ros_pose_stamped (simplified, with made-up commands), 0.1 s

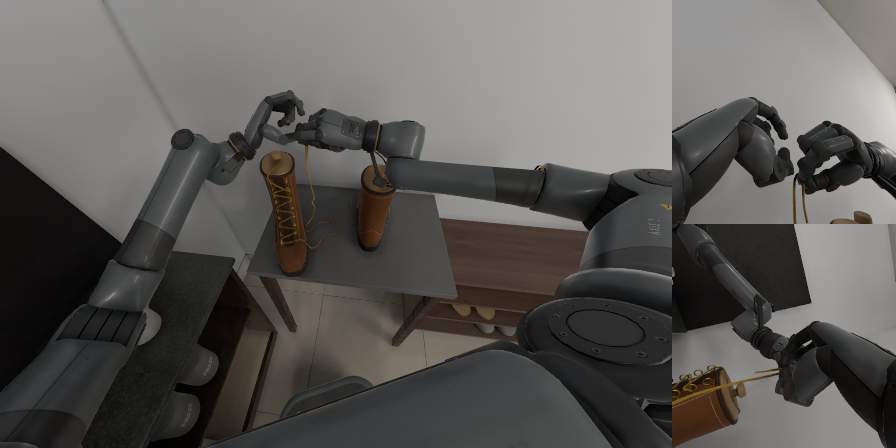R 607 -83 360, 69 58 -43, -18 72 67, 0, tips 18 38 108, 24 52 110, 6 45 65, -13 42 58. L 631 -86 396, -4 -98 -18, -52 17 -83, 4, tips 17 -32 107, 25 -61 109, 6 -44 75, -13 -40 67. Base. Camera 125 -21 630, 62 -17 -76, -27 -96 0
right_pose: {position: {x: 0.6073, y: -0.0826, z: 0.3596}, orientation: {x: 0.060, y: 0.844, z: 0.370, w: 0.383}}
right_gripper: {position: 0.0000}
right_thumb: {thumb_x: 0.0176, thumb_y: 0.0380, thumb_z: 0.1083}
right_index: {index_x: 0.0243, index_y: 0.0519, index_z: 0.1098}
right_middle: {middle_x: 0.0056, middle_y: 0.0448, middle_z: 0.0650}
right_ring: {ring_x: -0.0134, ring_y: 0.0420, ring_z: 0.0579}
left_pose: {position: {x: 0.6308, y: -0.0865, z: 0.3964}, orientation: {x: 0.196, y: -0.742, z: 0.612, w: 0.190}}
left_gripper: {position: 0.0036}
left_thumb: {thumb_x: 0.0172, thumb_y: -0.0320, thumb_z: 0.1075}
left_index: {index_x: 0.0252, index_y: -0.0605, index_z: 0.1092}
left_middle: {middle_x: 0.0056, middle_y: -0.0437, middle_z: 0.0747}
left_ring: {ring_x: -0.0131, ring_y: -0.0403, ring_z: 0.0668}
base: {forward: 0.0000, left: 0.0000, turn_left: 0.000}

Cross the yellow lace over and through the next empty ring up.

right_thumb: {thumb_x: 0.0175, thumb_y: 0.0431, thumb_z: 0.1059}
right_index: {index_x: 0.0234, index_y: 0.0463, index_z: 0.1063}
right_middle: {middle_x: 0.0056, middle_y: 0.0444, middle_z: 0.0650}
right_ring: {ring_x: -0.0133, ring_y: 0.0418, ring_z: 0.0580}
left_pose: {position: {x: 0.6306, y: -0.0859, z: 0.3963}, orientation: {x: 0.196, y: -0.742, z: 0.612, w: 0.190}}
left_gripper: {position: 0.0037}
left_thumb: {thumb_x: 0.0175, thumb_y: -0.0320, thumb_z: 0.1072}
left_index: {index_x: 0.0253, index_y: -0.0611, index_z: 0.1085}
left_middle: {middle_x: 0.0056, middle_y: -0.0433, middle_z: 0.0746}
left_ring: {ring_x: -0.0132, ring_y: -0.0402, ring_z: 0.0667}
